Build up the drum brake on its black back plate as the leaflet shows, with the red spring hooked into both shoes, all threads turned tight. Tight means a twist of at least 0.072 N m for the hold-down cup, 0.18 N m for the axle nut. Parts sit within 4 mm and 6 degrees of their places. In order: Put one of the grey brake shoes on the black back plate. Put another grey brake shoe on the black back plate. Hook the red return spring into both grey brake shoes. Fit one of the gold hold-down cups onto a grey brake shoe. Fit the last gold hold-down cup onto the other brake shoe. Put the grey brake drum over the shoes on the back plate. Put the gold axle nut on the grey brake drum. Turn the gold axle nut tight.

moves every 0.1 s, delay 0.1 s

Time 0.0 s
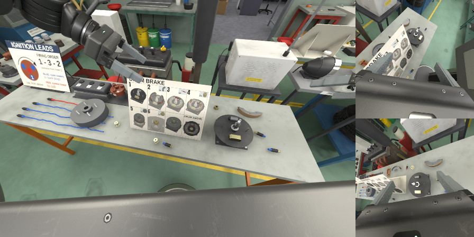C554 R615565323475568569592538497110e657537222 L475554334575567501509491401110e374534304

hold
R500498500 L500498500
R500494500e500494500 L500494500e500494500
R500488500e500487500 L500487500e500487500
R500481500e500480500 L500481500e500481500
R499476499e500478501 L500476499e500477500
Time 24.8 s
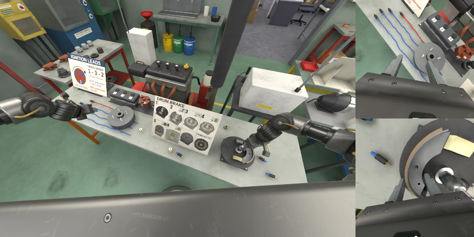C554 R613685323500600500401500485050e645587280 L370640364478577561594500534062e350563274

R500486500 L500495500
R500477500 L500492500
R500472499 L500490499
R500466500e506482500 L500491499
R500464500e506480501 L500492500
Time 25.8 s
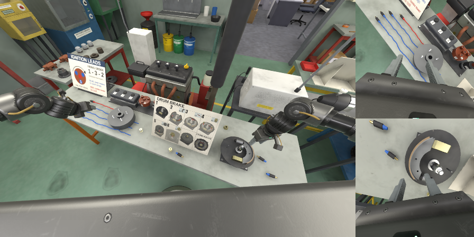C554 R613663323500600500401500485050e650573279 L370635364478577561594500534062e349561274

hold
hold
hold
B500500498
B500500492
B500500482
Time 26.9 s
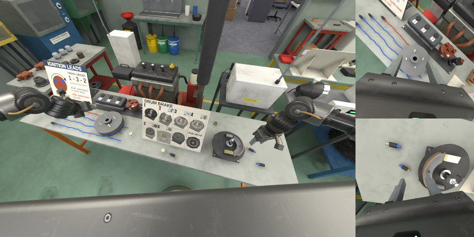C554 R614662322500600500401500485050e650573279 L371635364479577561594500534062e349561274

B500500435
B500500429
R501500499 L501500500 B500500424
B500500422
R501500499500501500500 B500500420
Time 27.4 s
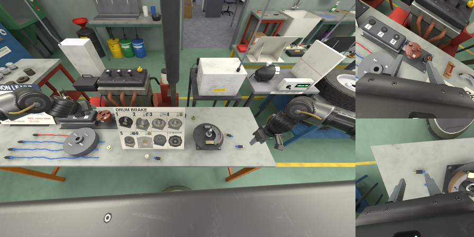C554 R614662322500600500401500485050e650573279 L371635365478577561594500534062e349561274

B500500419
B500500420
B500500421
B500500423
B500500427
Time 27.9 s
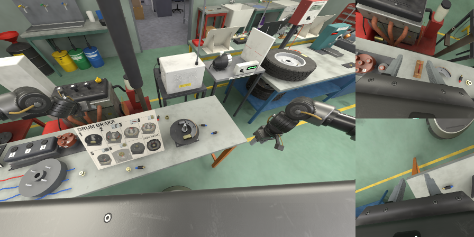C554 R614662322500600500401500486050e650573279 L371635365478577560594500534062e349561274

B500500432
B500500437
B500500444
R499500500 L499500499 B500500451
B500500459
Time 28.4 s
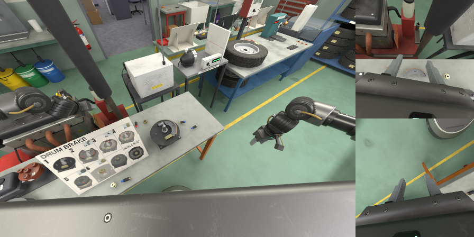C554 R614662322500600500401500486050e649573282 L371635365478577560594500534062e348561272

R499500501 L499500499 B500500468
B500500477
R499499501500499500500 L498500499 B500500486
R498499501 L498500499
hold
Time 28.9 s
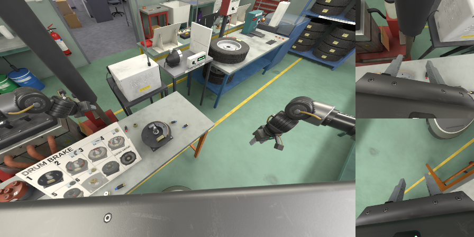C554 R613662323500600500401500485050e649573279 L370635364478577560594500534062e349561274

hold
hold
hold
R501499500501496500500 L500496498498503501500
R500498500502492499500 L499495497495507502500
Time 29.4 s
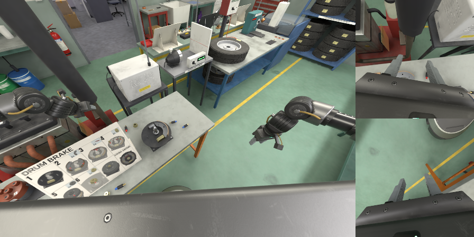C554 R613662323500600501401500483050e650573279 L370634364479577560595501532062e349561274

R500497500503487498500 L497505494492511503500
R500497501504484498500 L496518491490515504500
R500496502504481497500 L496526489490517504500
R500496501504481497500 L496527490490517503500
R501496501504481496500 L496528490490518503500
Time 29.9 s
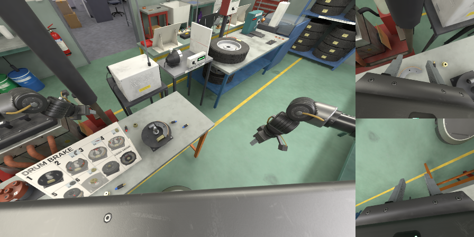C554 R613661324503600507410506457050e651572278 L369642360488585552599510507062e349561273

R502496500504481496500 L497528491491518503500
R501497501504481496500 L498527491492518502500
R501497501504482496500 L498527491492518501500
R502499500504482496500 L497527491492519501500
R503500500504481495500 L497527492493519501500
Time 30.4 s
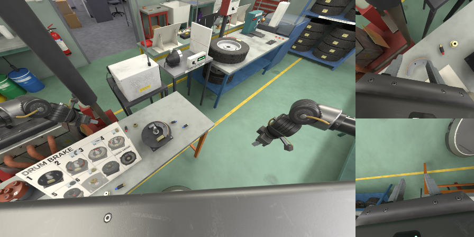C554 R614659324506599516430515431050e652571275 L367656356500592540596512474062e350565275

R503502500503481495500 L497526491493519501500
R502502500503481494500 L498527491493519500500
R502503500503482494500 L497527491494520499500
R502503500503482494500 L497527491495520499500
R502503500503482494500 L497526491495520499500
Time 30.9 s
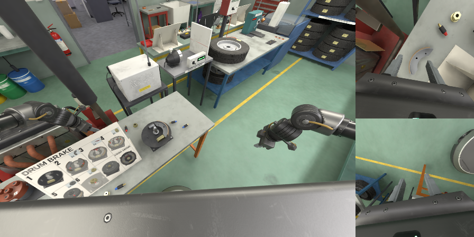C554 R615660324510597523457525413050e653571272 L366670351512595528581507442062e353569280

R502503500503482493500 L497525491495519498500
R502503500503482493500 L498521493496516498500
R501503500503482493500 L499518494498513498500
R501503500503482493500 L499513496499510499500
R501503500502483492500 L498509497499507499500
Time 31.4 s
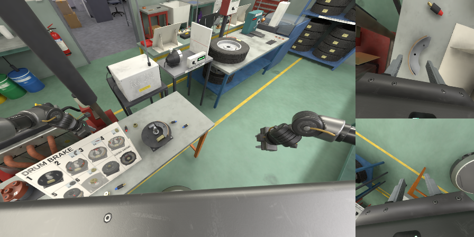C554 R616662324513594531490533406050e654571269 L365680348521596518563501422062e358575286

R502502501502483492500 L499506498499504499500
R502503501502482491500 L500504498499502500500
R502503500502483491500
R501503500502483491500
R501502500502483491500
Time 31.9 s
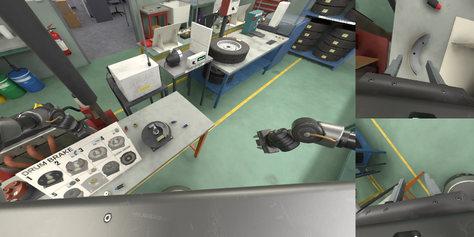C554 R617663324516591538521535408050e654572267 L365682347522596516559500419062e359576287

R501502500502483490500
R501503500502483490500
R501503500502483490500
R502503500501483490500
R502502500501484489500
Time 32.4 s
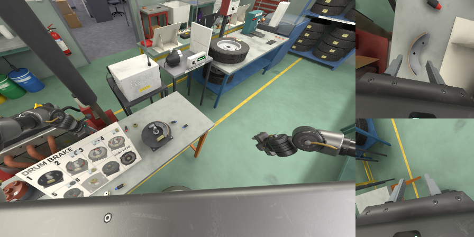C554 R617665324519587546555530422050e655572264 L365682347522596516559500420062e359576287

R502503500501484489500
R501502501501484489500
R501502501501484489500
R501502501501484488500e501500497
R501503500501484488500
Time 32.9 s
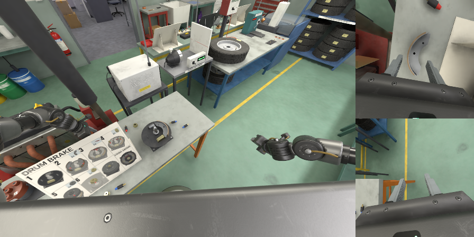C554 R618666325522582553579517441050e656573262 L365682347522596516559500420062e359576287

R501502501501485488500
R501503500501487489500
R501501500501490491500
R501501500500492494500
R500500500500494496500
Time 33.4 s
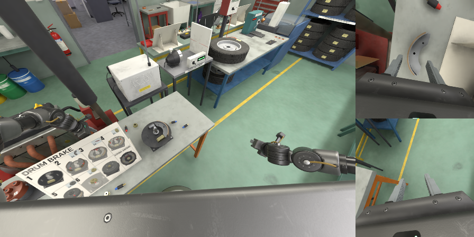C554 R619667325524578558591503459050e655575260 L365682347522596516559500420062e359576287

R500501500500497497500
R500501500501498498500
hold
hold
hold
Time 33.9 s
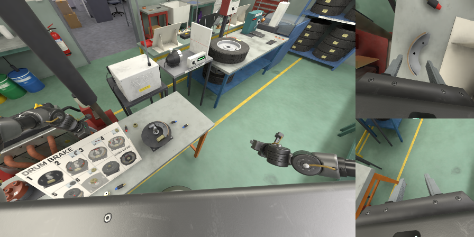C554 R619668325524577560593500462050e655576260 L365682347522596516559500420062e359576287

L501506502500501500500
L503514505500502499500
L504520506500502499500
L504522506500502500500
L504522504
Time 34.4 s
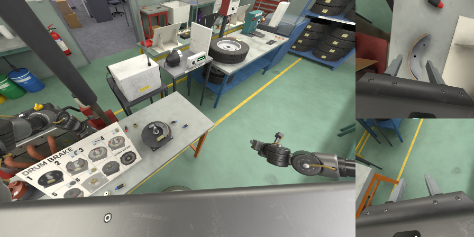C554 R619668325524577560593500462050e655576260 L366689349523596516557500418062e364581291

L503520503
L501516502
L501512501
L501508501
L500505500
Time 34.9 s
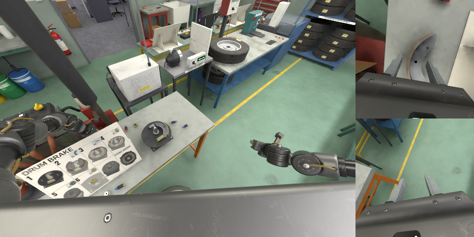C554 R619668325524577560593500462050e655576260 L367696350523596515557500418062e369587294

hold
hold
L500500500501500500465
hold
L500500500500500500500
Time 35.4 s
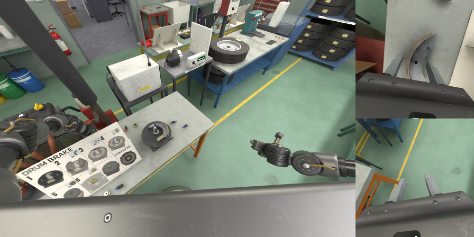C554 R619668325524577560593500462050e655576260 L367697350523596516557500418049e370588294

hold
hold
hold
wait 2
L500493500
L501485499500499500500
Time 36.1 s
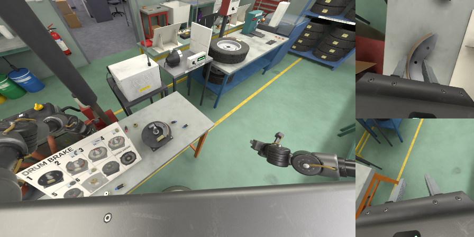C554 R619668325524577560593500462050e655576260 L367697350523596516557500418039e370588294

L504473497499495500500
L509464494498491501500
L513454493497486501500e474463482
L516448491497483501500
L519446493497482501500
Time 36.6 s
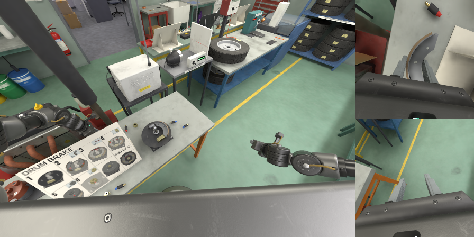C554 R619668325524576560593500462050e655576260 L372678348518597517571499429039e358573286

L522447497497482501500
L527453506497482501500
L532458516498481501500
L538467527498481501500
L540476533498482501500
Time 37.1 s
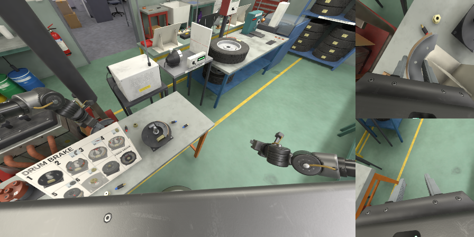C554 R619667325524576560593500462050e656576260 L384657351511598518588499453039e356564285

L543482535499482501500
L545484533500481501500
L548484524500481501500e532494534
L550482514500481501500e533492533
L552480501500482501500
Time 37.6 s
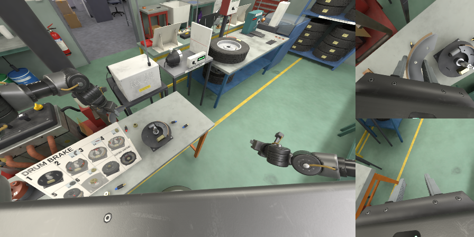C554 R619668325524577560593500462050e655576260 L409647366503598519599500487039e373560306

L552480492500482501500e527488523
R500499500 L552482484501481501500e528480522
Re499500501 L549489478501481501500e532474523
Re499500501 L546503474501481501500e536477523
L541519472501481501500e539492522
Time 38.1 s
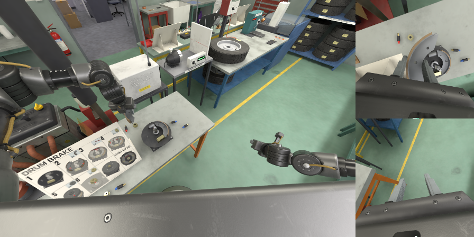C554 R619668325524576560593500462050e655576260 L433641358494598520598502519039e388551317

L534534473502481500500e534512518
L526543476502481500500
L518550479502481500500
L512550483503482500500
L508545485503485501500
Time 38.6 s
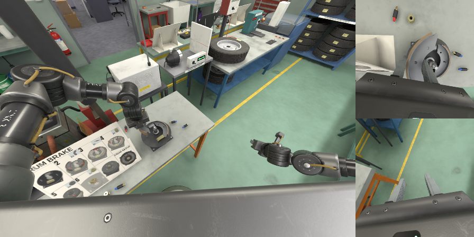C554 R619667325524577560593500462050e655575260 L445659347487597521588501547039e401560323

L506536488503488501500
L505526491502491500500
L503519493501493500500
L502511497501496500500
L501506498501498500500
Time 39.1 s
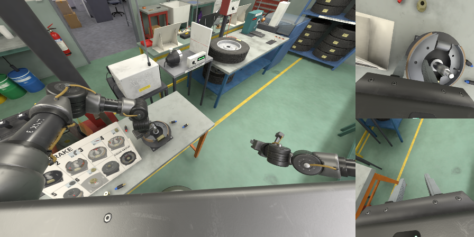C554 R619667325524577560593500462050e655575260 L448675343483596521578500562039e409575323

hold
hold
hold
L500500500
L502502501
L503504501
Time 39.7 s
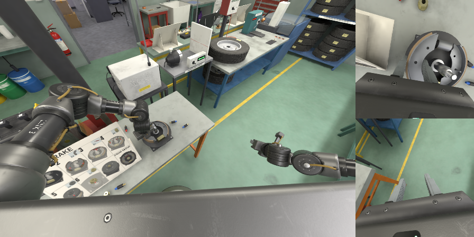C554 R619667325524577560593500462050e655575260 L448676342483596522578500563039e410576323

L504504501
L503504500
L503504500
L501505500
L500505500
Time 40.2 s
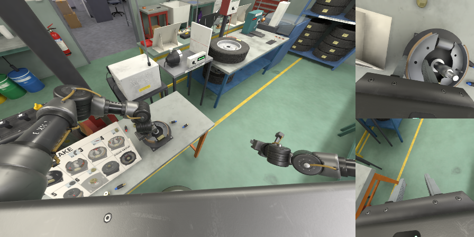C554 R619667325524577560593500462050e655575260 L450679343483596522578500563039e411578323

L500505500
L500505500
L500505500
L500505499
L500505499
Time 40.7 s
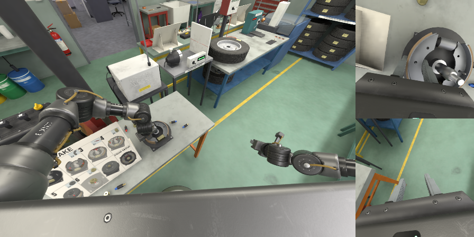C554 R619667325524577560593500462050e655575260 L450682343483596522578500563039e412580322

L500505500
L500505500
L500505500
hold
L500501500
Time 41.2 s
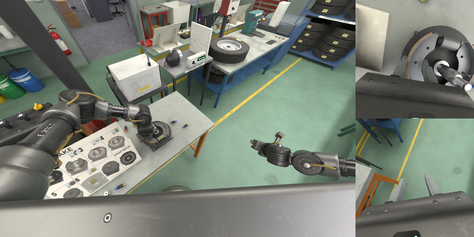C554 R619667325524577560593500462050e655575260 L450684343483596522578500563039e412582322

hold
hold
L500501500500500500511
hold
hold
hold
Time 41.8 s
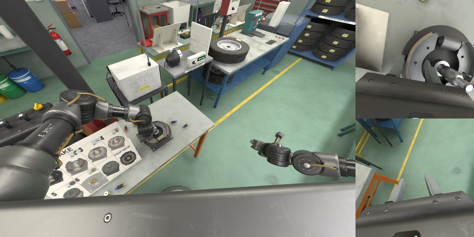C554 R619667325524577560593500462050e655575260 L450685343483596522578500563050e412582322

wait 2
L499493499
L499485500e498487503
L499473503502503501500e497479505
L498464505505506502500e495473506
L495454509508509504500e496466507
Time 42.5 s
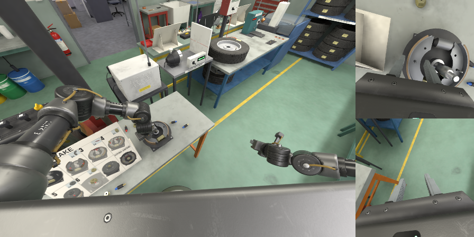C554 R619668325524577560593500462050e655576260 L449675344482595525580499560050e411576323

L493448512510511506540e501453510
L493444513510513507540e506447509
L493442514510513508540e509441507
L489444513505513507540e500444501
L483447512501512507540e486447494
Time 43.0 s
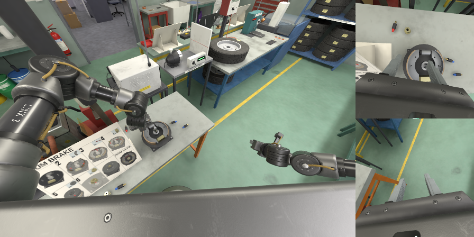C554 R619669325524576560593500462050e655577260 L445649350480588544591500541081e412551327

L471456511497512506529
L462460513497511506500
L453475512497511506500
L448486511497512506500
L444496510497512506500
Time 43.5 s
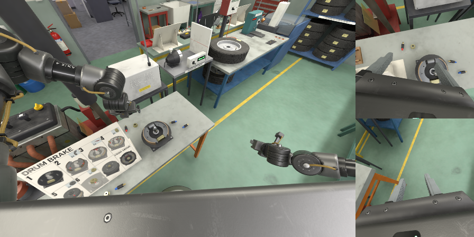C554 R619667325524576560593500462050e655576260 L426631356480587544597512521110e391536317

L444503509497512506500
L444509506497512506500
L444511504498512506500
L444512501498512506500e459517465
L445512498498512506500e460521461
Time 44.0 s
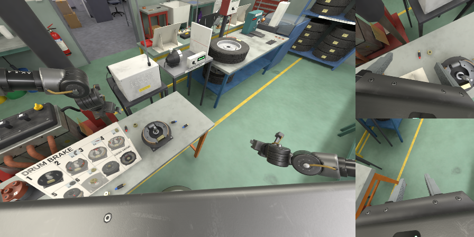C554 R619667325524577560593500462050e655576260 L398635359480588544597523500110e368541301

L445513494497512506500e463523459
L444513490497512506500e467518458
L445513486498512506500e472510460
L447513482498512506500e475508459
L450512478497512506500e476515457
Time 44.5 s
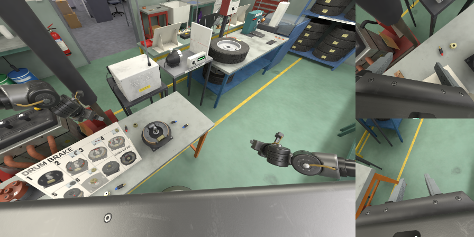C554 R619667325524577560593500462050e655576260 L371642354480588544592532479110e352549281

L451512474496512505500
L452514470493512503500
L454515467489512501500
L458520465486512500500
L462524464485513499500
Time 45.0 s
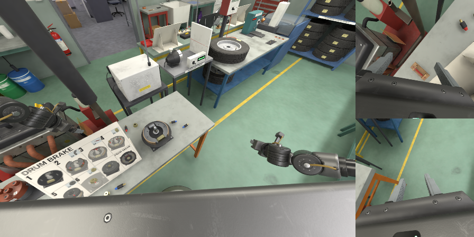C554 R619667325524576560593500462050e656575260 L349648341484592537585532458110e345553265

L468531464485513498500
R500500500 L474537465485513497500
L484544467485513496500e505519512
L494547471486513496500e507524518
L503543477488511497500
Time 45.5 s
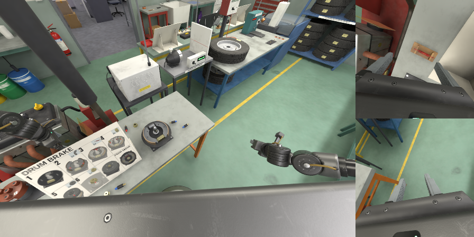C554 R619667325524576560593500462050e655576260 L336666324494599514573514433110e345558265

L508534485491509497500
L509525490493507498500
L507518493495505498500
L504511495
L502506497499501499500
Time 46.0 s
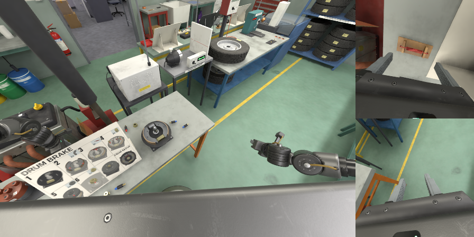C554 R619667325524577560593500462050e655575260 L339680317500600501564501423110e349566273

hold
L500501500
hold
hold
hold
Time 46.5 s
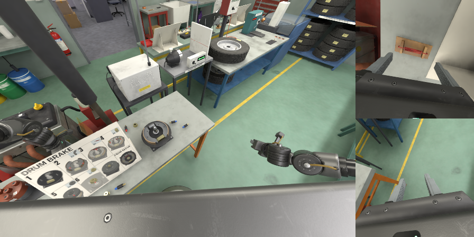C554 R619667325524577560593500462050e655575260 L339682317500600500563500423110e350567274

hold
L500506502499501500500
L500513504499502500500
L501520506500502500500
L500523505500502501500
L500519503
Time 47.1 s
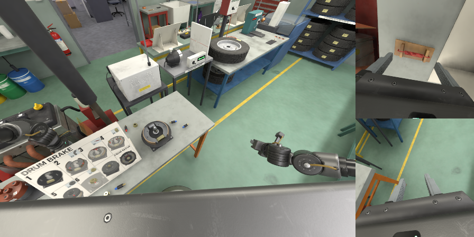C554 R619667325524577560593500462050e655575260 L339687318500600500562500421110e352571277

L500513502
L500508500
L501505500
L500502500
hold
